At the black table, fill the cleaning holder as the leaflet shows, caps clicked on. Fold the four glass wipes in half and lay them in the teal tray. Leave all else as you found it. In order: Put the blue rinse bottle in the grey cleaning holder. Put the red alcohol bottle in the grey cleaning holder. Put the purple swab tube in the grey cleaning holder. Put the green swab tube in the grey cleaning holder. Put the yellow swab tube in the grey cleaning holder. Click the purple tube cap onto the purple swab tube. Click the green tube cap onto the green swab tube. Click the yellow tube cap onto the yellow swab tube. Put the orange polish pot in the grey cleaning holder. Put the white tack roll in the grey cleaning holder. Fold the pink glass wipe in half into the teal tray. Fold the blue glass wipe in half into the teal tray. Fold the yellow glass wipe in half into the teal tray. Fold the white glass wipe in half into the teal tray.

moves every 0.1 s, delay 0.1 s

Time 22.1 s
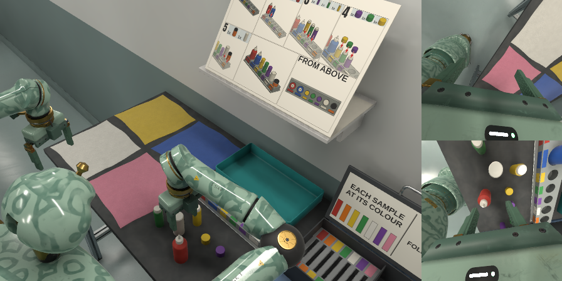C541 R484704396501600501573499568060e541666356 L387685445501600499546500589110e322653421

R493537489
R498541496
R500539499
R500533499
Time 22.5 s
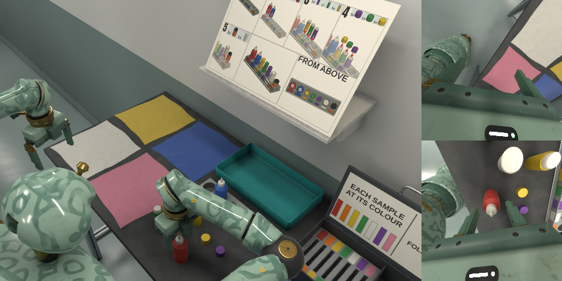C541 R482721394500600500573499568060e542677356 L387685445501600499546500589110e322653421

R499524499
R499513500
R500505500
R500501499
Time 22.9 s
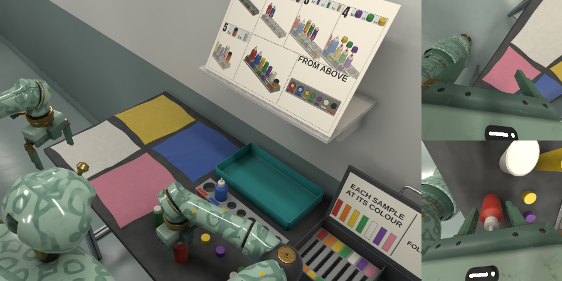C541 R482728394500600500573500568060e542681355 L387685445501600499546500589110e322653421

hold
hold
R500499500500500500495
hold
R500500499500500500495
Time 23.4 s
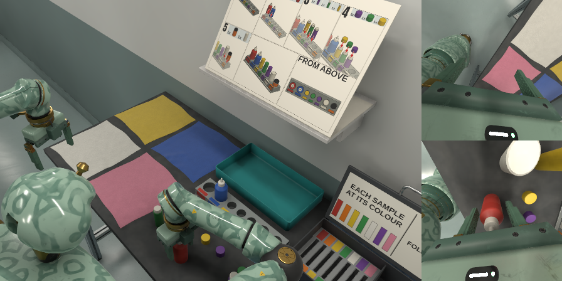C541 R482728394500600500573500568058e543681355 L387685445501600499546500589110e322653421

R500500499500500500495
R500499500500500500495
R500499500500500500495
R499500499500500500495
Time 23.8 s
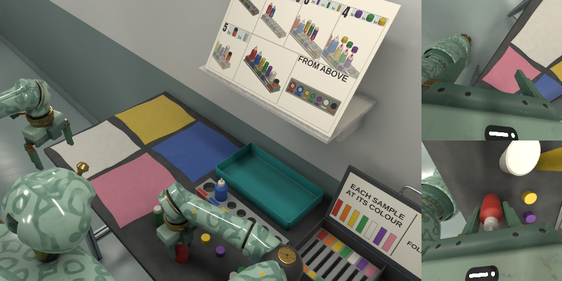C541 R482728394500600500573500568045e543681355 L387685445501600499546500589110e322653421

R499500499500500500495
R500499500500500500495
hold
hold
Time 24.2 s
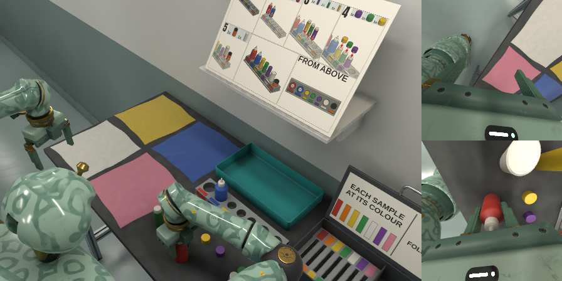C541 R482729394500600500573500568041e542681355 L387685445501600499546500589110e322653421

R500499499500500500495
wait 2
R500495500
R500488500
R499477499
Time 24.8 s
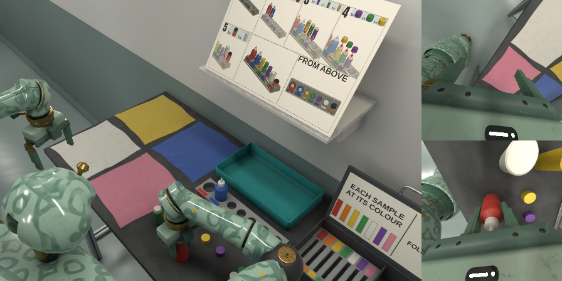C541 R482726394500600500573500568041e543680355 L387685445501600499546500589110e322653421

R499468499e498483503
R499460499e497479503
R500457501
R504463512
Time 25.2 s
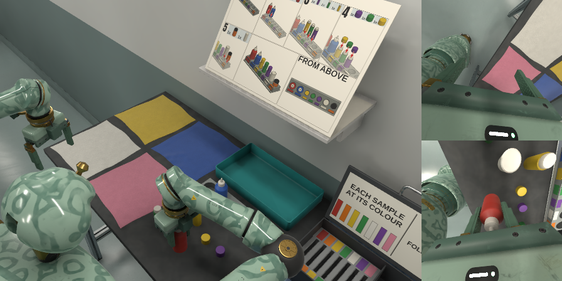C541 R482710394500600500573500568041e542670356 L387685445500600499546500589110e322653421

R508473524
R511486534
R513495541
R514498544
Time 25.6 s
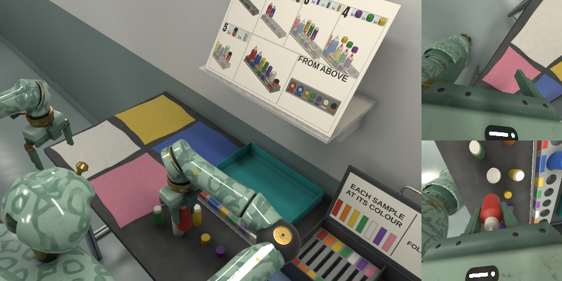C541 R486702406500600499573500568041e539664359 L387685445500600499546500589110e322653421

R515499544
R515500544
R515500544
R515500544
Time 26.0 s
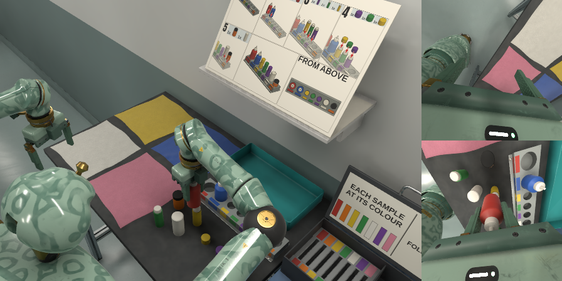C541 R493702428500600499573501568041e529660367 L387685445500600500546500589110e322653421

R514500544
R514500544
R514502544502500500500
R513511538
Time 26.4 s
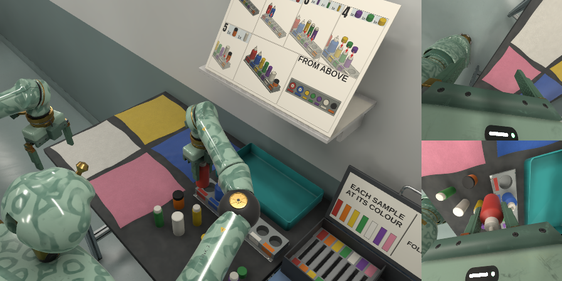C541 R498702445500600499573501568041e519658375 L387685445500600500546500589110e322653421

R511522529
R508530516
R504532504
R502525499
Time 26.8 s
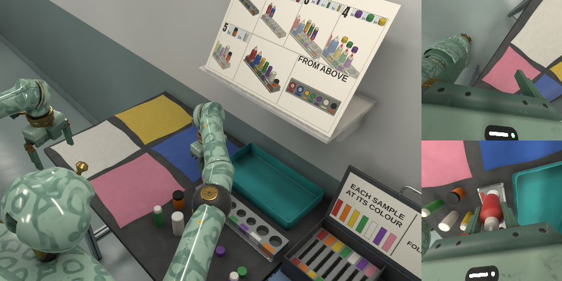C541 R502714455500600500573500568041e505665383 L387685445501600499546500589110e322653421

R500515498
R500506499
R500501499
hold
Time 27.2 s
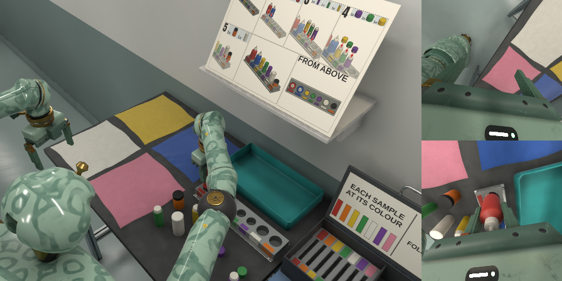C541 R502718455500600500573500568041e507667382 L387685445501600499546500589110e322653421

hold
R501500500
R501501500
R500502500
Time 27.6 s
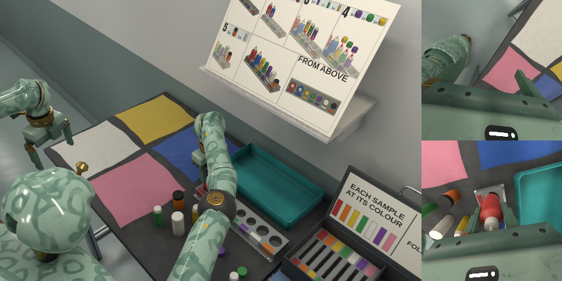C541 R503719455500600500573500568041e507668382 L387685445501600499546500589110e322653421

R500504500
R500505499
R500505499
R500504499
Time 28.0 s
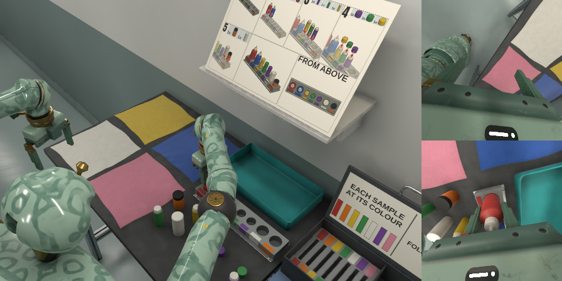C541 R503721455500600500573500568041e507669383 L387685445501600499546500589110e322653421

R500502500
hold
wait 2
R500500499
R500502499
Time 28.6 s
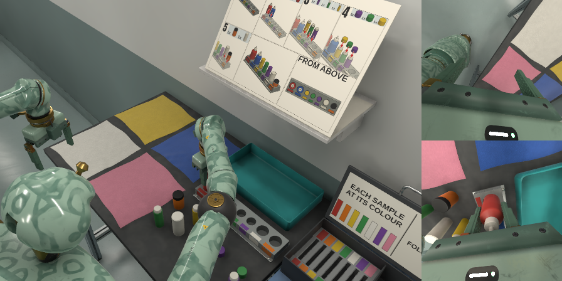C541 R503722455500600500573500568041e507670383 L387685445501600499546500589110e322653421

R500505499
R500507499
R500508499
R500508500
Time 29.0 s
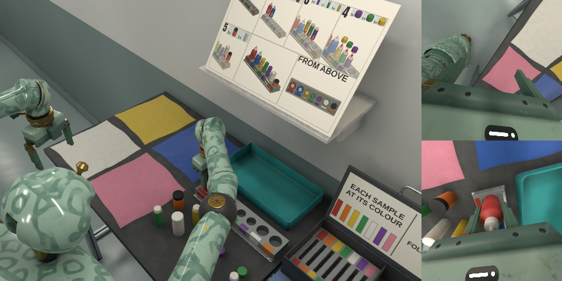C541 R503724455500600500573500568041e507671382 L387685445501600499546500589110e322653421

R500506500
R499502499e502506500
R500501499
hold
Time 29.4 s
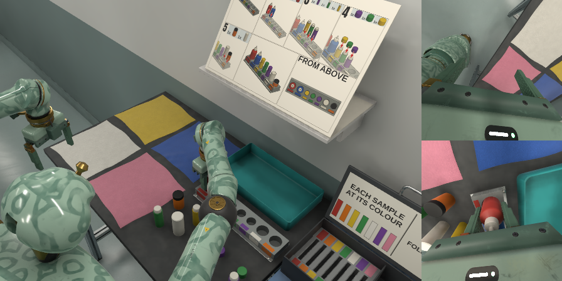C541 R503727455501600500573499568041e508673383 L387685445501600499546500589110e322653421

hold
R499501500500500500517
hold
hold
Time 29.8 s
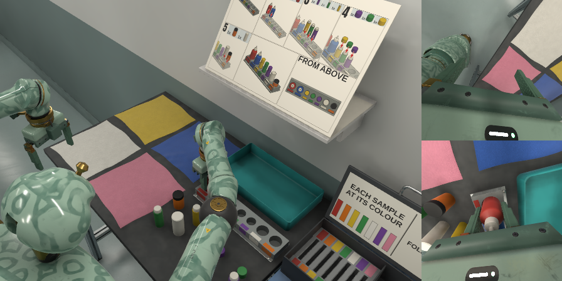C541 R503727455501600500573499568053e507674383 L387685445501600499546500589110e322653421

R500499499
hold
hold
hold
